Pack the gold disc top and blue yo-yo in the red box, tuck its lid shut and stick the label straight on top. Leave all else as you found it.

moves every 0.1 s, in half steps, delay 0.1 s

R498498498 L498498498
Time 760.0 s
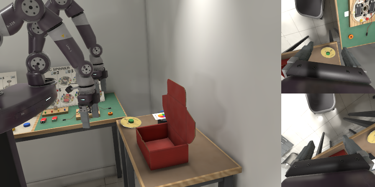C517 R441595472500600500517500598094e407481453 L439586541500600500517500599094e409467531

B502499504
B506495515
L498498498 B512490529
R499500496 B517487542
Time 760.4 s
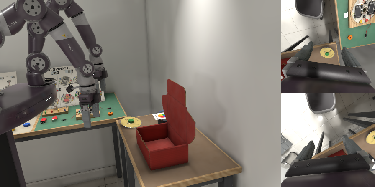C517 R442595474500600500513500599094e410481453 L437586543500600500513500599094e409467530

B522483554
B527480563
B530479570
B530478572
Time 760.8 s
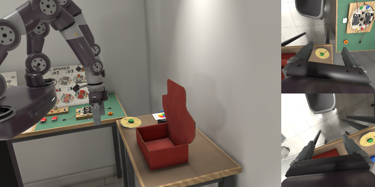C517 R451595481500600500494500600094e423481454 L434586547500600500494500600094e408467530

B530478572
B529479569
B526481562
R498498500 B522484553
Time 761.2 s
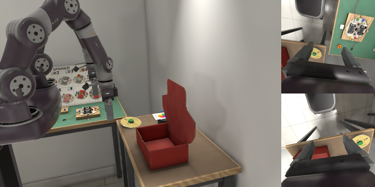C517 R459595490500600500474500597094e437481459 L428586552500600500473500596094e406468530

B518487542
B512491529
B505496514
hold
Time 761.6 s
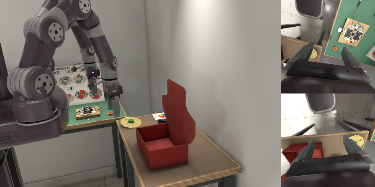C517 R462595495500600500465500594094e442481462 L426586554500600500465500593094e405467530

hold
hold
hold
R542492466501486484460 L544522487500506502462
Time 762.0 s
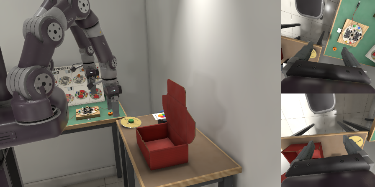C517 R462595496500600500465500594094e442481462 L425586554500600500465500594094e405468530

R582484434501470467460 L583546477498514502500
R595480422503464466460 L596556472498516500500
R592476426507464469482 L596556472498516500500
R589474429516464473500 L596556472500516500500
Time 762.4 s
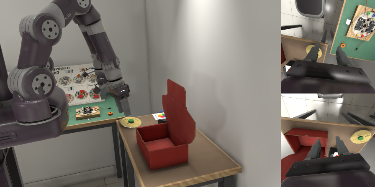C517 R481592481522597507444507583040e446476450 L445598550498600498475501597056e423478533

R585474430523462478500 L594556471500514498500
R581474430527460481500 L594556471501514496500
R583474430526458483500 L594556471501516496500
R583472430528458484500 L594556473501516496500
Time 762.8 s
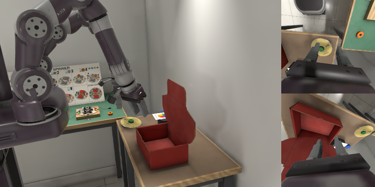C517 R500586466530590533422503563040e454473433 L466610544498600499486500599056e439492530

R579472429530458486500 L589552474501514494500
R575470428527458488500 L555532483
R571468426521458488500 L518508494
R570468423517456489500
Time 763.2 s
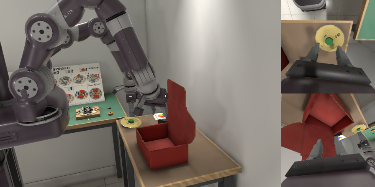C517 R517580450522578558406501534040e467477415 L479618541499600500492500600056e446501528

R570472423516454493500
R574486424513452499500
R576498424510450502500
R570514431505452503500
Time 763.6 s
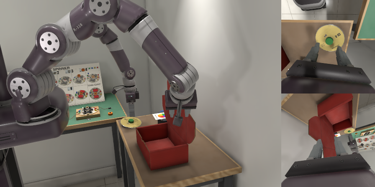C517 R533577433499572569400501498040e481492402 L478618541500600500492500600056e446501528

R565524438502456502500
R543522460500470500500
R516510485
R500500502500498498500
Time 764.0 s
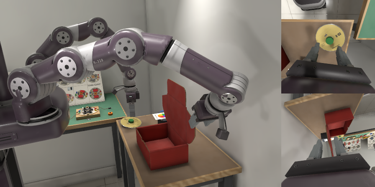C517 R543581423482572567403499475040e491513398 L479618541500600500492500600056e446500528

hold
hold
hold
R500498502
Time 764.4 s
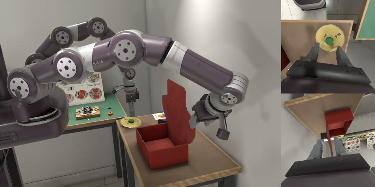C517 R543581424482572568403500475040e491513398 L478618541500600500492500600056e446501528

R497496503
hold
hold
R498498502
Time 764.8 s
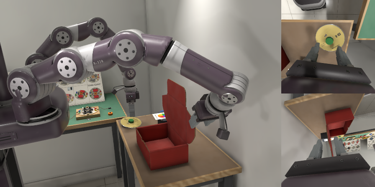C517 R543580424483572568403500475040e491513398 L478618541500600500492500600056e446501528

hold
L496502501
L487514503500502500500
L481526504
L487536503
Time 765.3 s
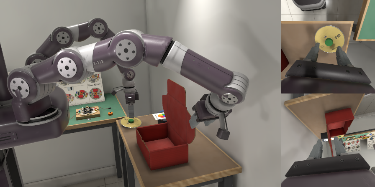C517 R543581424482572568403500475040e491513398 L477621541500600500493500600056e446502529

L494540501
L498532500
L498520500500500500460
L498508502500500500460
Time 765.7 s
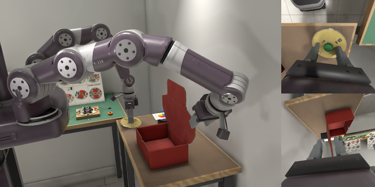C517 R543581424482572568403500475040e491513398 L476628541499600500493500600056e449508530

L498502502500500498460
L498500500500500498481
hold
hold
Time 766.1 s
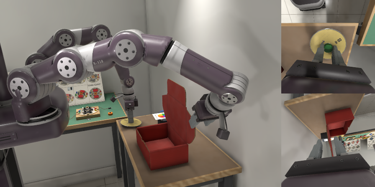C517 R543581424483572568403500475040e491513398 L476628541500600500493500600028e449509530

hold
hold
L498474500
L501448494
L516438465500506502500
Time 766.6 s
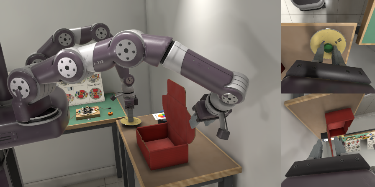C517 R543581424482572568403500475040e491513398 L476623541500600500493500600028e447504529

L531444431499512504500
L540450410497514503500
L543454405496516501500
L544456403496516499500
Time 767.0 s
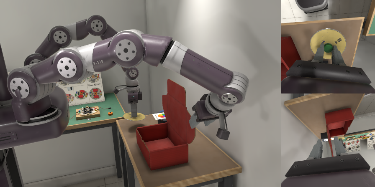C517 R543581424482572568403500475040e491513398 L485612524499600500503500600028e448497516

L544460401498516500500
L544468399498516502500
L545476397498514502500
L547484398500514500500
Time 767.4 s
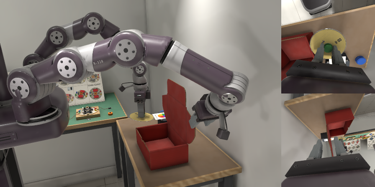C517 R543581424483572568403500475040e491513398 L495605502498600500514501599028e450497502

L545492397502514498500
L545500397501514496500
L544510399499512496500
L542528411498510498500
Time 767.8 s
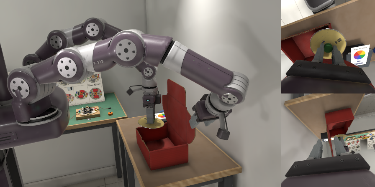C517 R543581424483572568403500475040e491513398 L506605480499600501523499597028e453505489

L536548430497508497500
L522564466
L507570497
L499564512
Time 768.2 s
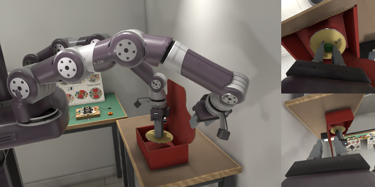C517 R543581424483572568403500475040e491513398 L512618471499600500527500596028e458520484

L499554514
L499540512
L500526510500500498518
L497514505
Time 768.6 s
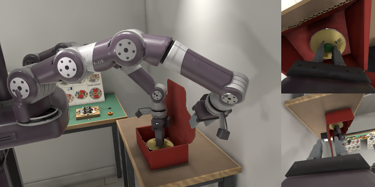C517 R543581424483572568403500475040e491513398 L512627474500600500527500596036e459527485

L497504503
L498500502
hold
hold
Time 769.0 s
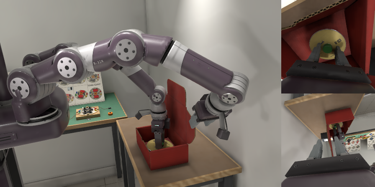C517 R543581424483572568403500475040e491513398 L512628474500600500527500596046e459528485

hold
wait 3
L495496503
hold
hold
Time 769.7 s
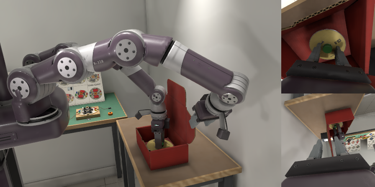C517 R543581424482572568403500475040e491513398 L512628474500600500527500596046e459527485

hold
L498460502
L497424505498500498530
L498406518494504490500
L498406538489504485500
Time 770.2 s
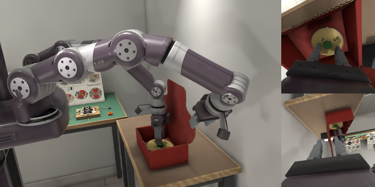C517 R543581424482572568403500475040e491513398 L512618475502600499527500596070e457514487

L495428569489498483500
L491456596491492486500
L490478610492490488500
L494492613496490491500
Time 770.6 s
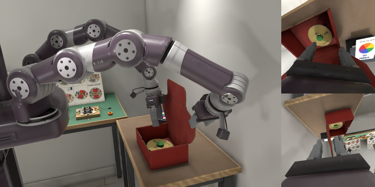C517 R543580424482572568403500475040e491513398 L511605491514599492525505597076e452500501

L498500612497490493500
L506502614498490491500
L512502613498492491500
L516502614498494489500
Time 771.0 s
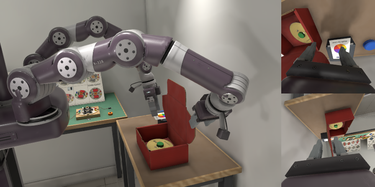C517 R543581424482572568403500475040e491513398 L511605516521597490519506598076e450501515

L517506612499494487500
L517512610501494488500
L519524611501494488500
L522534607503492484500
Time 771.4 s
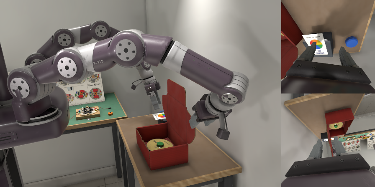C517 R543581424483572568403500475040e491513398 L516607540530595490515506599076e450508529

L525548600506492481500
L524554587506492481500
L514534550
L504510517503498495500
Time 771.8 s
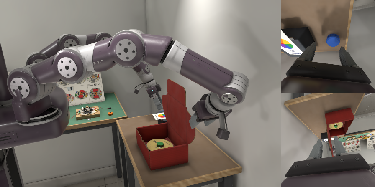C517 R543581424483572568403500475040e491513398 L520618560540591494510502599076e450522538

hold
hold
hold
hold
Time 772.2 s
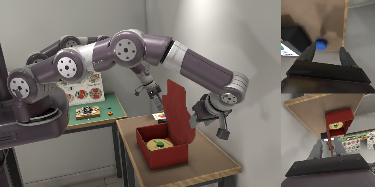C517 R543580424483572568403500475040e491513398 L521618561542591495510501599076e450522538

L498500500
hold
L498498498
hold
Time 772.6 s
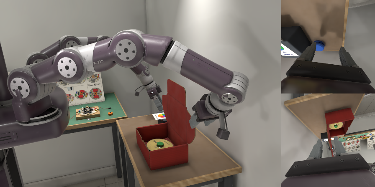C517 R543581424482572568403500475040e491513398 L521618561542591495510501599076e450522538

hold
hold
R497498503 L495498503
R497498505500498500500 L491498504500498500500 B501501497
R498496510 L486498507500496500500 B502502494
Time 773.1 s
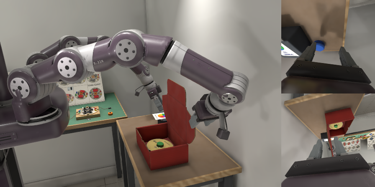C517 R543581425482572568403500475040e491513398 L521618561542591495510501600076e450522538

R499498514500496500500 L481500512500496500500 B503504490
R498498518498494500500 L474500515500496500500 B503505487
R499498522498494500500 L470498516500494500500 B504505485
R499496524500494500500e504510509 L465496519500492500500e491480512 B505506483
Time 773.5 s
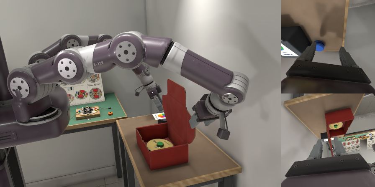C517 R543580425482572567403499475040e490514399 L521618561542591495510500600076e452519540

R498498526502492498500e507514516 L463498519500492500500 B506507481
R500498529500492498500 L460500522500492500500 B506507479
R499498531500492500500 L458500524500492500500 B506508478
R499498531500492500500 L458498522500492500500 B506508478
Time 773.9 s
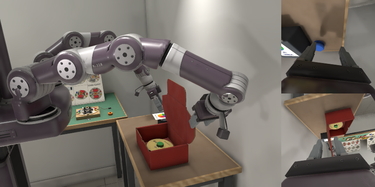C517 R543580425483572567403500475040e490516400 L521618561542591496510500600076e455515542

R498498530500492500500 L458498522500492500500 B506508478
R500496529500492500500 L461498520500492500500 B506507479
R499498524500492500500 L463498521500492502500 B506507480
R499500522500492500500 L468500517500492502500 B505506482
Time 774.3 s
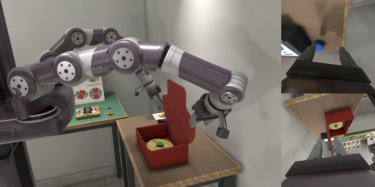C517 R543580425482572567403499475040e489519401 L521618561542590495510500600076e458512544

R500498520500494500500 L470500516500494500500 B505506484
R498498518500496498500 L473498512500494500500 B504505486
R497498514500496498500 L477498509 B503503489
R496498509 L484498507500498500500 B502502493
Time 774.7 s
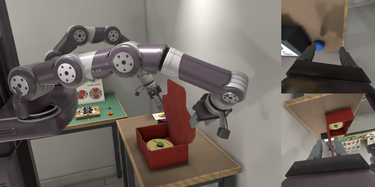C517 R543580425483572567403500475040e489520402 L521618561542591495510500599076e460511545

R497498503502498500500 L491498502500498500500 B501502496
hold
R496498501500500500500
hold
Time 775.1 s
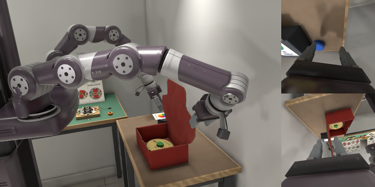C517 R543580424482572567403500475040e489521402 L521618561542591495510501600076e460511545

hold
L508500490505524503500
L521500480509548506500
L525500479511556506500
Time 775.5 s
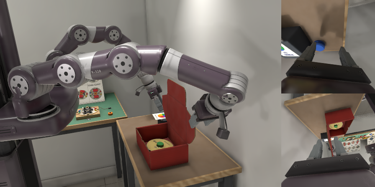C517 R543580424483572567403500475040e489521402 L523618559539592493523498597076e462512545

L525500479512556509500
L523500478514554511500
L521500480518554512500
L522500474518554512500
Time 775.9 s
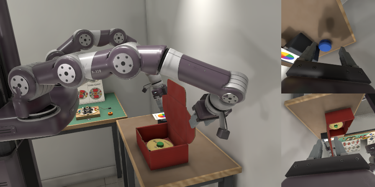C517 R543580425483572567403500475040e489521402 L529619555527595487561493579076e468516542

L523502470518548512500
L517518479510528508500
L510536490
L507544495
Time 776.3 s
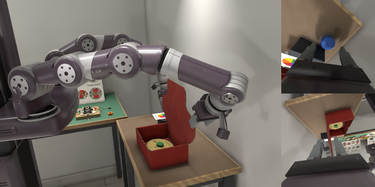C517 R543580424482572567403500475040e489521402 L534622550516598490582492557076e472525538

L505540497500500498500
L503530497
L501520496500500498464
L500510498
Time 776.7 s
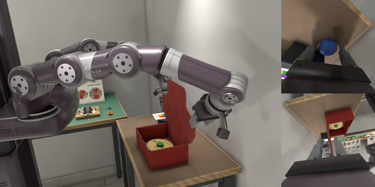C517 R543580424482572567403500475040e489521402 L535630549516598491582492557072e473532538

hold
hold
hold
L496476501
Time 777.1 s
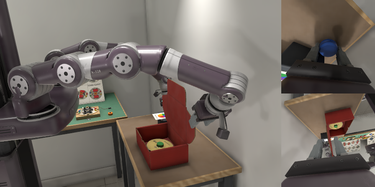C517 R543580424482572567403500475040e489521402 L536630549517598491582492557055e473532538

L491446502
L469420501503502505500
L442412495506504510500
L425414478506504510500
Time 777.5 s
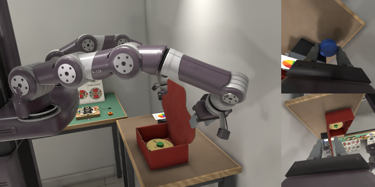C517 R543580424482572567403500475040e489521402 L529616549515599493583492556055e470515537

L420426456506506511500
L427446431502508511500
L436466408498510508500
L445480396497510505500
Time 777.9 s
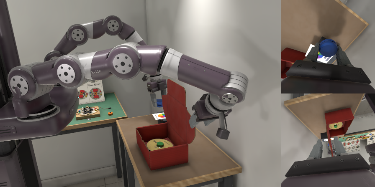C517 R543580424482572567403500475040e489521402 L514604534509599495586495551055e463497528

L451488389497510503500
L457494386497510503500
L464498384495510503500
L477504382493512503500
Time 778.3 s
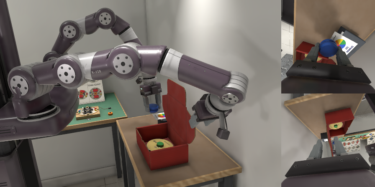C517 R543580424482572567403500475040e489521402 L506603510507599493589497545055e459491514

L487508381493514503500
L499512381493514503500
L509516381494512501500
L515520383494512501500
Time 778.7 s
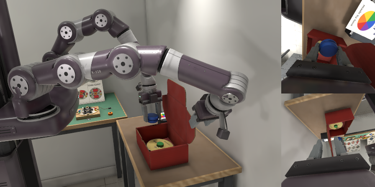C517 R543580424482572567403500475040e489521402 L506606484504599489593500536055e461496500

L519524385492512498500
L519528385493512496500
L515532393493512496500
L508546418492508498500
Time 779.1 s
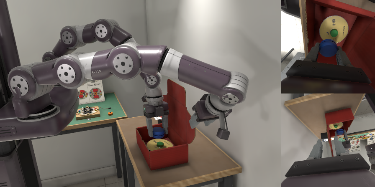C517 R543580424483572567403500475040e489521402 L511613460504599485596500527055e464507487

L500560445
L495562466497502497500
L494556480
L496542489
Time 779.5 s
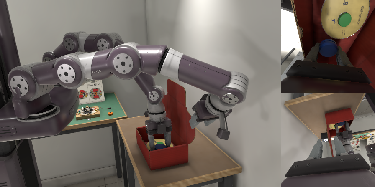C517 R543580424482572567403500475040e489521402 L511626451504599483597500525055e466519481

L497528495500498500513
L498514500
L498506502
hold
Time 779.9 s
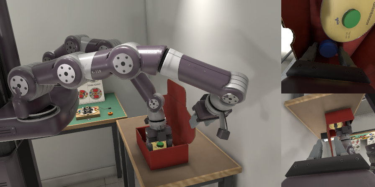C517 R543580424482572567403500475040e489521402 L511630450504599484597500526068e466523480

hold
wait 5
L496462509500500498500
L497426524503500495472
L498424555516494485500
